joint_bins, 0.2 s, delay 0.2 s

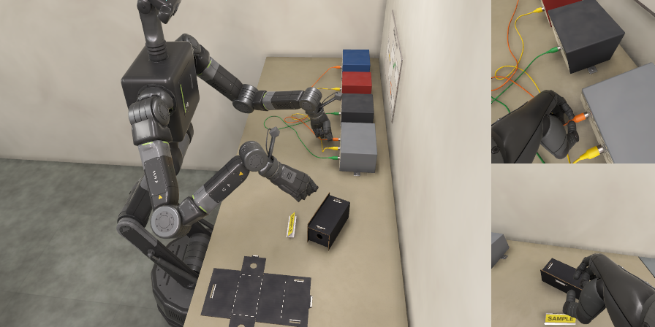R joints 20 46 -6 120 44 -82 55, 468 -288 174, 15 40 -91, 94 -34 0, 12, tips 17 28 106, 18 66 107, 6 44 74, -10 40 66, -22 39 60. L joints 37 13 -29 80 10 -96 124, 571 168 21, 37 -44 -82, -2 -89 46, 0, tips 16 -40 104, 19 -54 108, 7 -45 63, -10 -43 56, -22 -42 51. Torso joints 374. Base. Camera 504 -1314 1112, -15 76 -63, 99 14 -7

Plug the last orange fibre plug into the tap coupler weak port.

128 128 128 128 128 128 128 31 128 128 128 128 128 128 128 128 128 128 128 128 128 128 128 126 129 128 131 128 127 128 0 128 128 128 128 128 128 128 128 128 128 128 128 128 128 128 128 128 128 128
